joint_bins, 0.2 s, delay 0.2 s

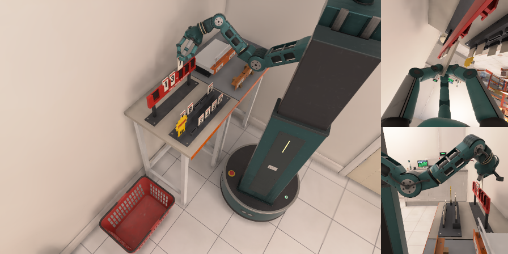R joints -85 44 82 32 -70 -146, -42 609 265, -77 20 -60, -23 -97 -2, 1, tips 0 -12 153, 6 4 150, -6 4 152. Torso joints 671. Base. Camera -944 158 1086, 54 23 -81, 43 -90 3

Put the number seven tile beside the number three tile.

126 127 128 125 129 126 13 128 128 128 128 128 128 128 128 128 128 128 128 128
